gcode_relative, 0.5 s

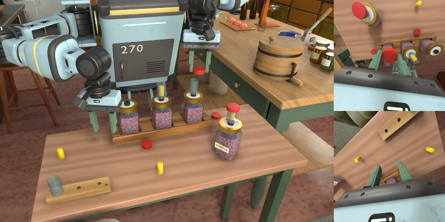R 515 -208 166, 1 0 -100, -38 -93 -1, 46. L 433 121 289, 1 0 -100, -35 -94 0, 40. Base. Camera 1166 -198 627, -81 23 -54, 27 96 0

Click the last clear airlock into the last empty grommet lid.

T1 G91 G1 X48.1 Y-104.0 Z-34.9 A-0.3 B0.2 C0.0 S45.5
T2 G91 G1 X-62.6 Y-79.9 Z-20.0 A-0.1 B0.1 C15.1 S28.8
